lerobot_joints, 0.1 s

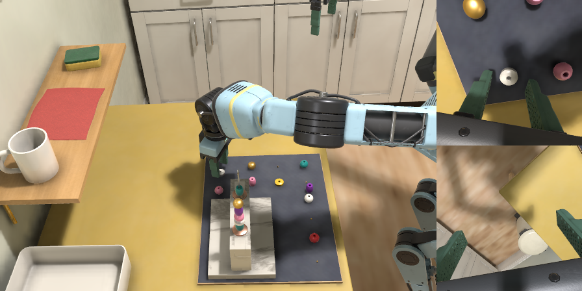R joints 153 9 -92 76 -61 100 -111, 499 -3 297, 0 0 -100, 0 100 0, 110. L joints -34 140 42 72 119 -66 23, 618 386 39, 1 -1 -100, -8 100 -1, 42. Torso joints 316. Camera 110 1140 974, 41 -60 -69, -86 -50 -7
{"right_j1.pos": 153.4, "right_j2.pos": 9.0, "right_j3.pos": -91.6, "right_j4.pos": 76.0, "right_j5.pos": -61.4, "right_j6.pos": 100.0, "right_j7.pos": -110.9, "right_grip.pos": 100, "left_j1.pos": -33.8, "left_j2.pos": 139.5, "left_j3.pos": 42.4, "left_j4.pos": 72.0, "left_j5.pos": 118.9, "left_j6.pos": -66.3, "left_j7.pos": 22.8, "left_grip.pos": 38, "t1.pos": 316.1}

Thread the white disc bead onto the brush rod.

{"right_j1.pos": 153.4, "right_j2.pos": 9.0, "right_j3.pos": -91.6, "right_j4.pos": 76.0, "right_j5.pos": -61.4, "right_j6.pos": 100.0, "right_j7.pos": -110.8, "right_grip.pos": 100, "left_j1.pos": -35.3, "left_j2.pos": 139.7, "left_j3.pos": 42.3, "left_j4.pos": 71.8, "left_j5.pos": 118.6, "left_j6.pos": -64.8, "left_j7.pos": 22.9, "left_grip.pos": 38, "t1.pos": 316.1}
